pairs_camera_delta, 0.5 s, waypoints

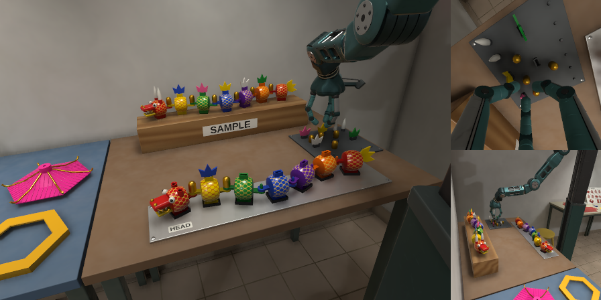R 319 -95 848, 5 88 47, -67 38 -64, 25, tips 0 -21 152, 18 11 152, -18 11 153. Base. Camera 1187, -5 -88 -47

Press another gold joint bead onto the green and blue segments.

position x=+0 y=+37 z=+18 rotation rx=+0.1 ry=-0.2 rz=+0.4 grip=+1 index index_x=-1 index_y=+0 index_z=+1 middle middle_x=+0 middle_y=+0 middle_z=+0 | base forward=+0 left=+0 turn_left=+0.0
